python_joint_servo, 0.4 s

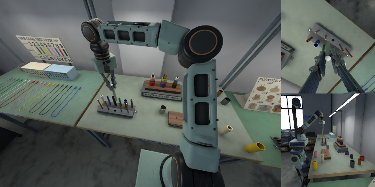R joints -1 47 83 85 -47 88 33, 366 387 1173, 1 1 -100, -76 65 0, 15. Torso joints 419. Base. Head 10 48. Camera -3 150 1554, 66 12 -74, 17 -98 0
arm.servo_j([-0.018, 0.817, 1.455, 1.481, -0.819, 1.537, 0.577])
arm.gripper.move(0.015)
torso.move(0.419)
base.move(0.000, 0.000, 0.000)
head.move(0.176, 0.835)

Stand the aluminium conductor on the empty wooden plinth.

arm.servo_j([0.348, 0.756, 1.627, 1.714, -0.763, 1.498, 0.496])
arm.gripper.move(0.008)
torso.move(0.418)
head.move(0.178, 0.834)
